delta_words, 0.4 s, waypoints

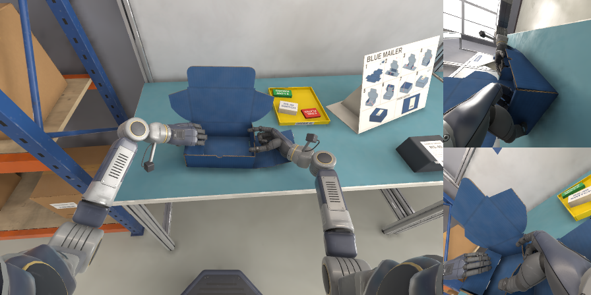R 110 536 456, -98 20 3, 3 0 100, 54, tips 24 -1 125, 20 93 126, 7 43 73, -10 40 65, -22 39 58. L -106 563 474, 14 80 58, -99 11 7, 40, tips 15 -20 124, 21 -77 125, 4 -74 124, -12 -72 122, -27 -74 109. Base. Head 0 52. Camera 1509, 0 78 62, 100 0 0

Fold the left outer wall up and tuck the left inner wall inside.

R left 1 down 10 away 1 tipnear 1 open 2t491499500i495503499m500500500r500500500l500500500 L left 6 down 7 away 4 tipaway 2 ccw 2 tipleft 3 close 36t504465489i499521496m501511498r500503500l500503500 B500500501
